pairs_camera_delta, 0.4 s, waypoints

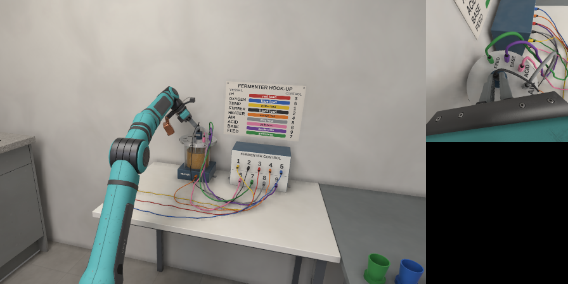R -87 -80 1486, 63 70 34, 18 29 -94, 12. Camera 652, 4 -95 -30

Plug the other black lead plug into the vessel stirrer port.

position x=+0 y=-2 z=-1 rotation rx=+0.4 ry=-0.1 rz=+0.2 grip=+13
